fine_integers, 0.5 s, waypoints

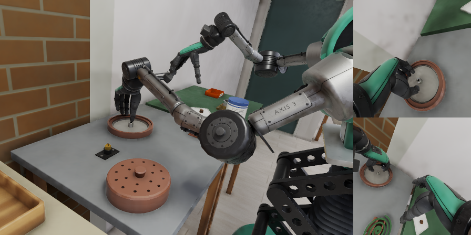R 552 -25 201, 0 0 -100, 100 0 0, 96, tips 15 -12 123, 21 106 124, 4 106 125, -13 107 122, -28 104 102. L 656 138 57, 3 -4 -100, -77 64 -5, 37, tips 15 -21 124, 21 -74 126, 4 -72 125, -12 -70 122, -28 -73 110. Camera 182 714 372, 42 -82 -38, -85 -50 15
55234,-2475,20060,-22209,-22207,7,9600,1492,-1201,12307,2112,10562,12425,393,10631,12533,-1256,10666,12164,-2815,10434,10224,65598,13847,5748,-13255,28293,-744,3723,1488,-2099,12404,2133,-7411,12562,416,-7232,12517,-1249,-7044,12193,-2805,-7348,10952

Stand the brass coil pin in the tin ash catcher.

55228,-2456,20052,-22212,-22210,7,9600,1492,-1200,12307,2113,10562,12425,393,10631,12533,-1256,10665,12164,-2815,10434,10224,62602,22231,8348,-13366,28441,-314,4456,1513,-1677,12397,2130,-7683,12556,419,-7647,12510,-1250,-7681,12196,-2707,-7864,10954
